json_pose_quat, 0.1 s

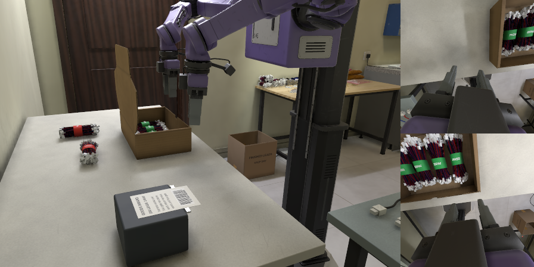R 425 -154 143, 1 2 -100, 18 -98 -1, 49. L 413 196 146, 6 -6 -100, -16 -99 5, 49. Base. Camera 591 975 379, -23 -91 -33, -97 24 0
{"right": {"position": [0.425, -0.154, 0.143], "rotation": [0.007, -0.996, -0.088, -0.003], "gripper": 0.049}, "left": {"position": [0.413, 0.196, 0.146], "rotation": [0.026, 0.996, -0.080, 0.031], "gripper": 0.049}, "base": [0.000, 0.000, 0.000]}

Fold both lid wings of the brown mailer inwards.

{"right": {"position": [0.448, -0.187, 0.179], "rotation": [0.014, -0.973, -0.231, -0.009]}, "left": {"position": [0.426, 0.195, 0.171], "rotation": [0.070, 0.972, -0.208, 0.081]}}
